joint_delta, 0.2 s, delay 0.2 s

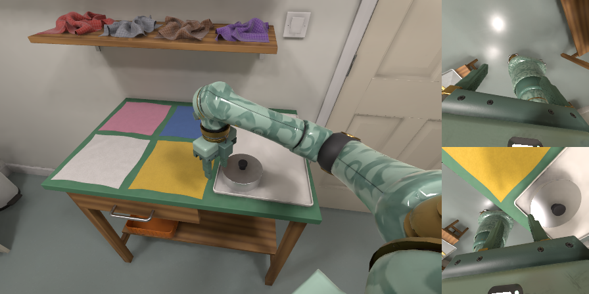R joints 57 41 -47 105 119 -141 88, 471 -248 945, 0 0 -100, 24 -97 0, 51. L joints 65 59 -77 138 105 -112 113, 320 217 914, 1 -1 -100, 0 -100 1, 110. Torso joints 335. Base. Head -33 42. Camera 137 -47 1377, 62 -40 -67, -54 -84 0

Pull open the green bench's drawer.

R502497497498500499502500 L498502502498499503494500 B528585435
